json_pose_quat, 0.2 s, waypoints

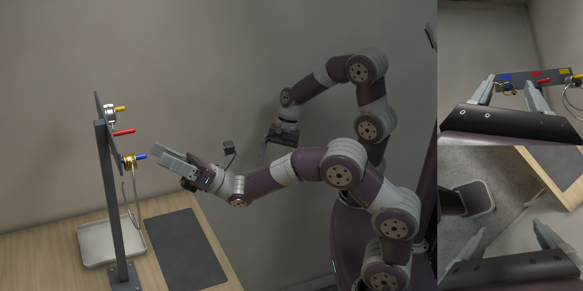R 308 -284 181, 16 24 -96, 98 -15 13, 94. L 588 128 493, 79 20 58, 42 -87 -27, 62. Base. Camera 380 1029 1154, 7 -82 -57, -100 -9 0
{"right": {"position": [0.308, -0.284, 0.181], "rotation": [0.040, -0.744, -0.652, -0.142], "gripper": 0.094}, "left": {"position": [0.588, 0.128, 0.493], "rotation": [0.254, -0.456, 0.019, -0.853], "gripper": 0.062}, "base": [0.000, 0.000, 0.000]}

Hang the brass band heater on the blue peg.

{"right": {"rotation": [0.039, -0.744, -0.652, -0.143]}, "left": {"position": [0.549, 0.109, 0.494], "rotation": [0.255, -0.454, 0.018, -0.854]}}
